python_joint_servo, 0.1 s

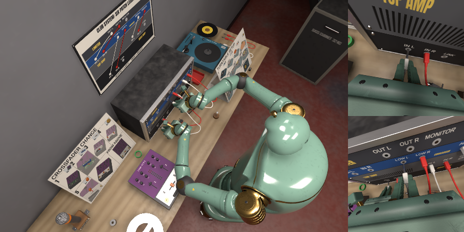R joints 85 25 -77 98 73 -103 103, 607 -84 215, 68 0 -73, -1 -100 -1, 13. L joints 63 12 -71 81 45 -90 91, 620 35 63, 67 0 -74, -2 -100 -1, 10. Torso joints 354. Base. Camera 270 463 1298, 25 -39 -89, -84 -54 0
right.servo_j([1.485, 0.429, -1.342, 1.719, 1.268, -1.793, 1.798])
right.gripper.move(0.013)
left.servo_j([1.095, 0.208, -1.236, 1.415, 0.777, -1.565, 1.584])
left.gripper.move(0.010)
torso.move(0.354)
base.move(0.000, 0.000, 0.000)

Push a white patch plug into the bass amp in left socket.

right.servo_j([1.483, 0.415, -1.335, 1.666, 1.250, -1.756, 1.750])
right.gripper.move(0.000)
left.servo_j([1.112, 0.193, -1.233, 1.358, 0.773, -1.519, 1.546])
left.gripper.move(0.000)
